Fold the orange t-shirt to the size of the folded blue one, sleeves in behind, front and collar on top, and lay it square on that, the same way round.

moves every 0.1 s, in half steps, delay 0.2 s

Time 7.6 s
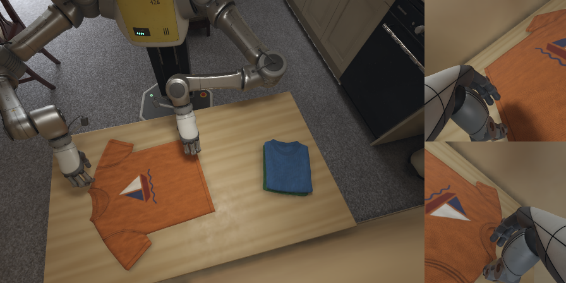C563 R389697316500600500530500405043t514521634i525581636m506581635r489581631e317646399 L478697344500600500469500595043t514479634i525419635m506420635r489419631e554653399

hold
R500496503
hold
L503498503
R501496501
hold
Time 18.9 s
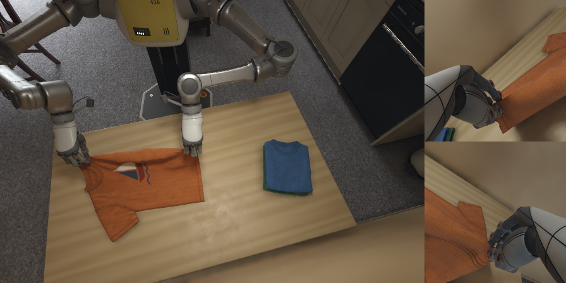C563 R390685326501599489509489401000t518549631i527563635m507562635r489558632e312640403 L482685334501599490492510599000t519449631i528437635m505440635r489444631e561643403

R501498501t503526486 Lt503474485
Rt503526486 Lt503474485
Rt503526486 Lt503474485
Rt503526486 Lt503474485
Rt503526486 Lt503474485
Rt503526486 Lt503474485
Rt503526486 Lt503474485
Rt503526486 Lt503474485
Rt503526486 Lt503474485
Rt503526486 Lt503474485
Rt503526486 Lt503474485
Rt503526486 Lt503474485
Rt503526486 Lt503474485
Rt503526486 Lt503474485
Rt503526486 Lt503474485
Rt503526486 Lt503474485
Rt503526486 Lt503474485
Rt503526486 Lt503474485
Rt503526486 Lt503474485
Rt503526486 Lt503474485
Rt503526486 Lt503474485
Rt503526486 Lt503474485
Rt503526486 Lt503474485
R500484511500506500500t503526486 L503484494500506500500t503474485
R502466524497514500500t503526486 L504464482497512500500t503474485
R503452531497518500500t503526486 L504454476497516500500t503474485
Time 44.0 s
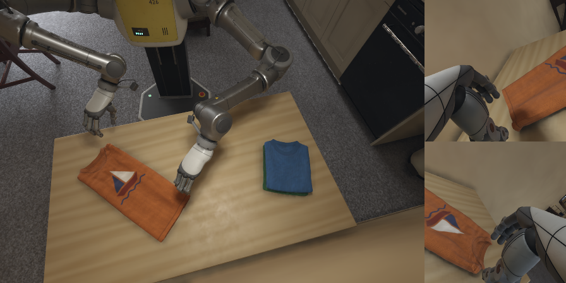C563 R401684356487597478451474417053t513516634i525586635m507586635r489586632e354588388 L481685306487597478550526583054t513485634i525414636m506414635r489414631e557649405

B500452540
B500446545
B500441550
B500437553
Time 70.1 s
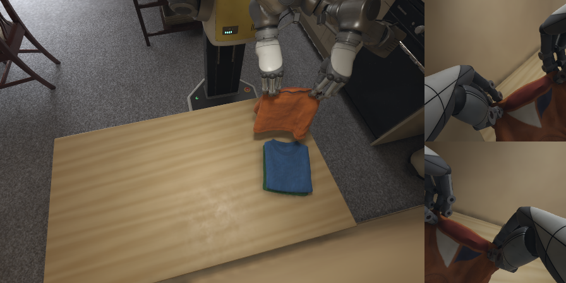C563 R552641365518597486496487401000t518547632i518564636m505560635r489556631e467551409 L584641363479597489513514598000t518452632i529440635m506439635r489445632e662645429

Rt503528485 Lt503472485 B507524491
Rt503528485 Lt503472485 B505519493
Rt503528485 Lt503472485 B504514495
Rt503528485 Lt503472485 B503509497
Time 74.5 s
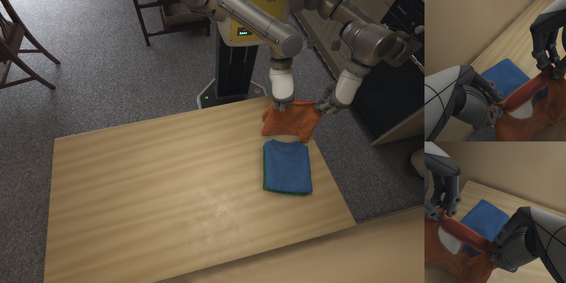C563 R564661369519596522501522402000t518547632i518564636m505560635r489556631e477566394 L596661366485596525521478595000t518451632i529440635m506439635r489445632e675648421

Rt503528485 Lt503472485
Rt503528485 Lt503472485
Rt503528485 Lt503472485
Rt503528485 Lt503472485
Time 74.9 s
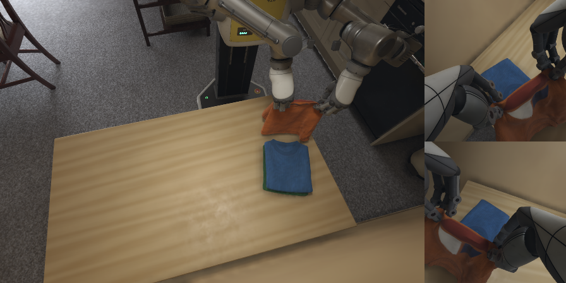C563 R564661369519596522501522402000t518547632i518564636m505560635r489556631e477566394 L596661366485596525521478595000t518451632i529440635m506439635r489445632e675648421

Rt503528485 Lt503472485
Rt503528485 Lt503472485
Rt503528485 Lt503472485
R497500497t503528485 L497498497501500499500t503472485
R496500487503500500500t503528485 L496498487t503472485
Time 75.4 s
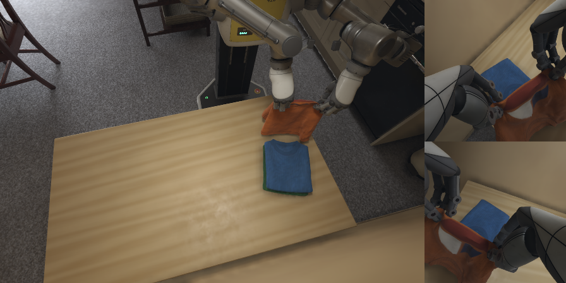C563 R564661369519596522501522402000t518547632i518564636m505560635r489556631e477566394 L596661366485596525521478595000t518451632i529440635m506439635r489445632e675648421

R496500479t503528485 L496500479503502500500t503472485
R496500476503500500500t503528485 L496500476503502500500t503472485
R496500476503500500500t503528485 L496500476503500500500t503472485
R494500475503498500500t503528485 L496500473503500497500t503472485
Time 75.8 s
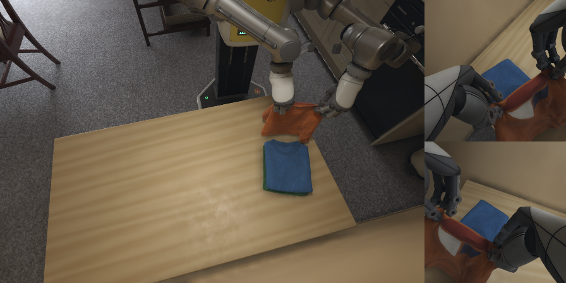C563 R564661365519595523501524403000t518547632i518564636m505560635r489556631e476568393 L595662362486595527521476595000t518451632i529440635m506439635r489445632e674648419

R494500472504498499500t503528485 L494500472503500497500t503472485
R494500469504500499500t503528485 L494500472503500500500t503472485
R494502469503500500500t503528485 L496500470503502500500t503472485
R496502470503500500500t503528485 L496500470504502499500t503472485
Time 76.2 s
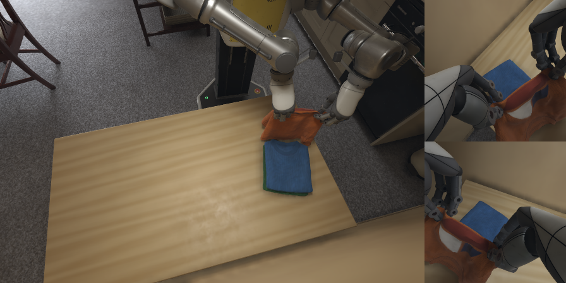C563 R563662359519594527502527404000t518547632i518564636m505560635r489556631e475572390 L595662356487595530521473594000t518451632i529440635m506439635r489445632e670647415

R496502470504500499500t503528485 L494502469t503472485
R494502466504498499500t503528485 L496502467503500500500t503472485
R494504466504498499500t503528485e503522486 L496502467504500499500t503472485
R496504467503500500500t503528485e506520486 L496504467504500499500t503472485
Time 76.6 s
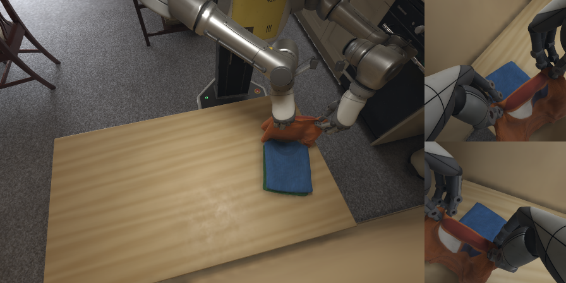C563 R562662352519594530503530405000t518547632i518564636m505560635r489556631e473577387 L594663349487594533522470593000t518451632i529440635m506439635r489445632e666646411

R497506469503500500500t503528485e506526483 L496506467t503472485
R496510470503500500500t503528485e506528483 L496510470501502499500t503472485
R494514472t503528485e506528483 L494514472t503472485
R496514470501500499500t503528485e506528483 L496514470503500500500t503472485
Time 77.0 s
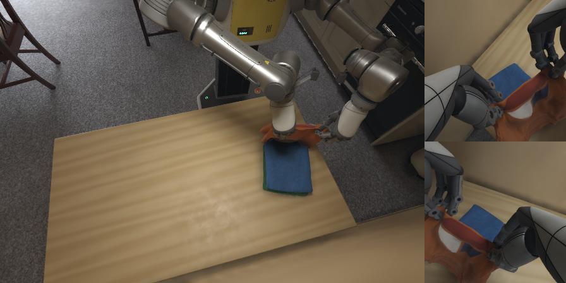C563 R562664344519593533503533406000t518547632i518564636m505560635r489556631e474581384 L593664341488593536522467592000t518451632i529440635m506439635r489445632e661645407

R496512470501500499500t503528485e507526484 L497512472t503472485
R496514473503500500500t503528485e508526486 L496512473500500500500t503472485
R496512476t503528485 L496512476t503472485
R497514477501500499500t503528485 L496514479501500499500t503472485
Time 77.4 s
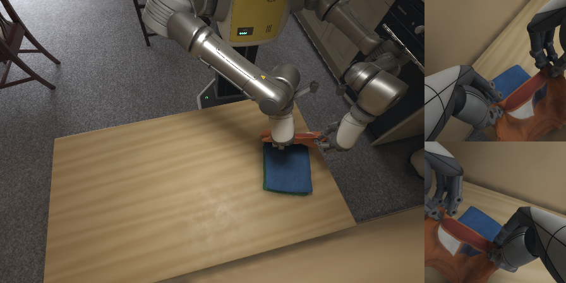C563 R561667337519592534504534406000t518547632i518564636m505560635r489556631e474586382 L593668334488592538523465591000t518451632i529440635m506439635r489445632e656645404

R497514480t503528485 L497514480t503472485
R496516482500500500500t503528485 L497514480t503472485
R497514483500500500500t503528485 L497514483500502500500t503472485
R499512484t503528485 L499512484t503472485
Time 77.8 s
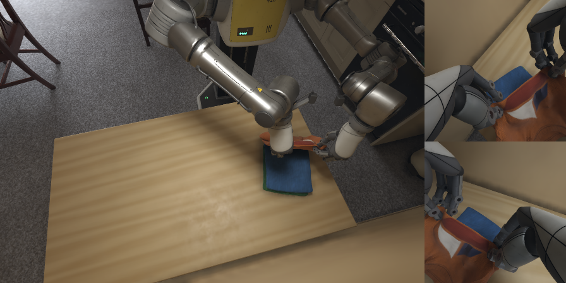C563 R560671332519591536504536407000t518547632i518564636m505560635r489556631e475590379 L592671329489591539522464591000t518451632i529440635m506439635r489445632e652645401

R499508487500500500500t503528485 L499508490501500499500t503472485
Rt503528485 L499502496t503472485
R499498501500500500500t503528485 Lt503472485
Rt503528485 L500498503t503472485
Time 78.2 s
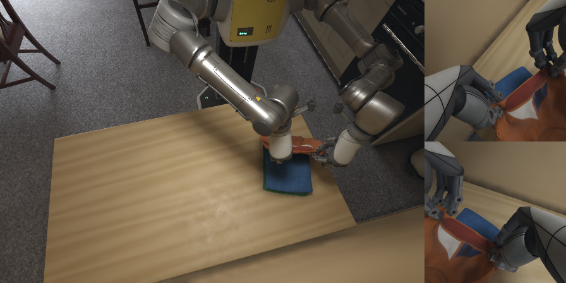C563 R560674328519591536504536407000t518547632i518564636m505560635r489556631e476594378 L592674325489591540523463590000t518451632i529440635m506439635r489445632e649646400

Rt503528485 Lt503472485
Rt503528485 L500498503t503472485
Rt503528485 Lt503472485
Rt503528485 Lt503472485
Rt503528485 Lt503472485
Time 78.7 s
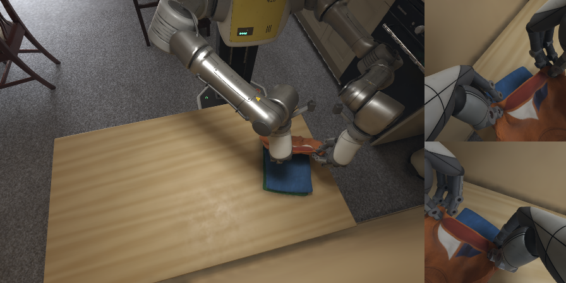C563 R560674328519591536504536407000t518547632i518564636m505560635r489556631e476594378 L592674325489591540523463590000t518451632i529440635m506439635r489445632e649646400

Rt503528485 Lt503472485
R500500500t503528485 L500500500t503472485
R499508493503500500500t503528485 L499508493t503472485
R497514486t503528485 L497514486501500501500t503472485
R496518482t503528485 L496516482t503472485
R497520483t503528485 L496518482t503472485
R496520482500500500500t503528485 L496520482501500499500t503472485
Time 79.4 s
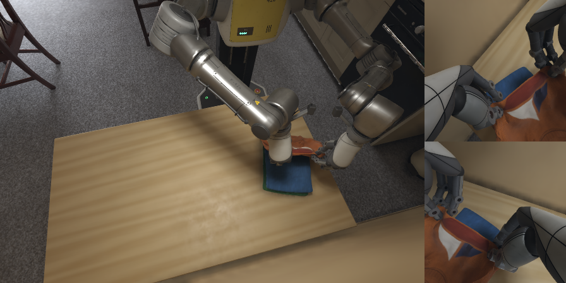C563 R560675327519591538504538407000t518547632i518564636m505560635r489556631e477596377 L591676324489591541523462590000t518451632i529440635m506439635r489445632e647646399

R496522482t503528485 L497522483t503472485
R496524479501500499500t503528485 L496524482t503472485
R497526480t503528485 L497526480500500500500t503472485
R497526480t503528485 L496526479t503472485
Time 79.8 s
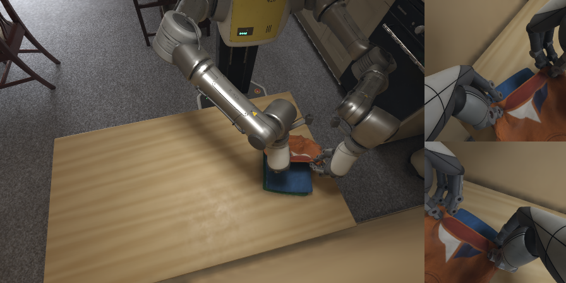C563 R559680322519591538504538408000t518547632i518564636m505560635r489556631e478601375 L591680319489590542523461589000t518451632i529440635m506439635r489445632e642647397

R497526480500500500500t503528485 L497526480500502500500t503472485
R496524479501500501500t503528485 L497524480t503472485
R497524480t503528485 L496524482501500499500t503472485
R497526483501500499500t503528485 L497524483t503472485
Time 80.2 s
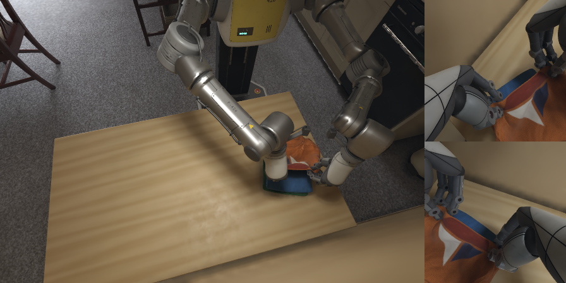C563 R558687317519590539505539408000t518547632i518564636m505560635r489556631e480607373 L590687314489590543523460589000t518451632i529440635m506439635r489445632e637648395

R496524484t503528485 L496524484t503472485
R497524486t503528485 L497524486500500500500t503472485
R497520486500500500500t503528485 L499520487t503472485
R497520489t503528485 L497518489500500500500t503472485
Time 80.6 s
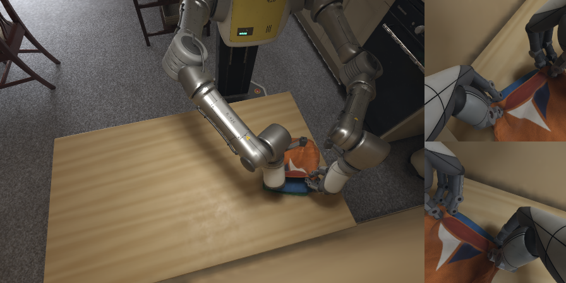C563 R558693312519589541505541409000t518547632i518564636m505560635r489556631e482614371 L589692309490589544523459588000t518451632i529440635m506439635r489445632e630648393

R497514492500500500500t503528485 L499514493t503472485
Rt503528485 L499506499t503472485
Rt503528485 Lt503472485
R500498503t503528485 Lt503472485
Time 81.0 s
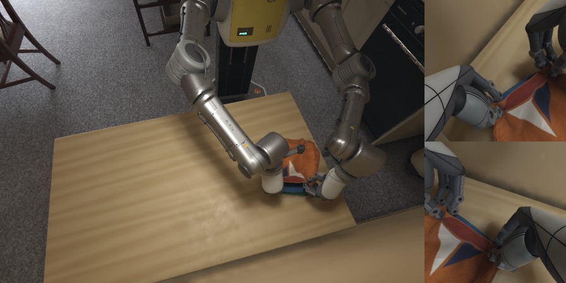C563 R557697309519589541505541409000t518547632i518564636m505560635r489556631e484618370 L589697306490589545523459588000t518451632i529440635m506439635r489445632e624648391

R500498503t503528485 Lt503472485
Rt503528485 Lt503472485
Rt503528485 Lt503472485
R501496501t503528485 L501498507t503472485
Rt503528485 Lt503472485
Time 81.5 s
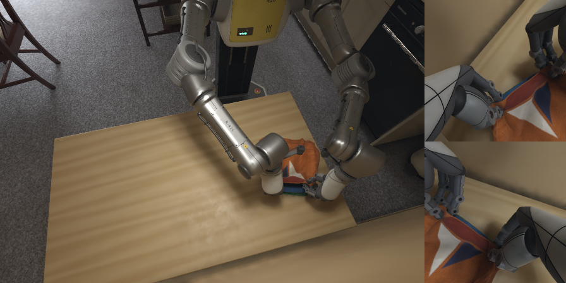C563 R557697309519589541505541409000t518547632i518564636m505560635r489556631e484619370 L589697306490589544523459588000t518451632i529440635m506439635r489445632e624648391

R501498504501500501500t503528485 Lt503472485
Rt503528485 Lt503472485
Rt503528485 Lt503472485
Rt503528485 Lt503472485
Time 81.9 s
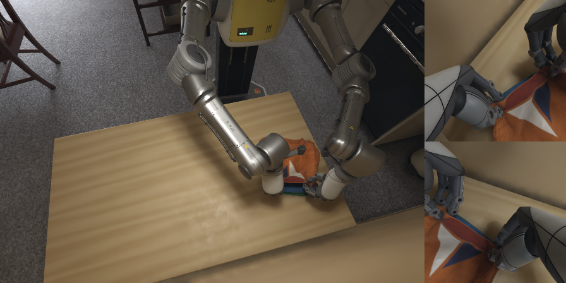C563 R557697309519589542505542409000t518547632i518564636m505560635r489556631e485619370 L589697306490589544523459588000t518451632i529440635m506439635r489445632e625648391

Rt503528485 Lt503472485
Rt503528485 Lt503472485
Rt503528485 Lt503472485
Rt503528485 Lt503472485
Rt503528485 Lt503472485
Rt503528485 Lt503472485
Rt503528485 Lt503472485
Rt503528485 Lt503472485
Rt503528485 Lt503472485
Rt503528485 Lt503472485
Rt503528485 Lt503472485
Rt503528485 Lt503472485
Rt503528485 Lt503472485
Rt503528485 Lt503472485
Rt503528485 Lt503472485
Rt503528485 Lt503472485
Rt503528485 Lt503472485
Rt503528485 Lt503472485
Rt503528485 Lt503472485
Rt503528485 Lt503472485
Rt503528485 Lt503472485
Rt503528485 Lt503472485
Rt503528485 Lt503472485
Rt503528485 Lt503472485
Rt503528485 Lt503472485
Rt503528485 Lt503472485
Rt503528485 Lt503472485
Rt503528485 Lt503472485
R499498501t503528485 L500498503t503472485
R500502497t503528485 L500502500t503472485
R499506493t503528485 L499508496t503472485
R497510492t503528485 L497510494t503472485
R497508494t503528485 L497508494t503472485
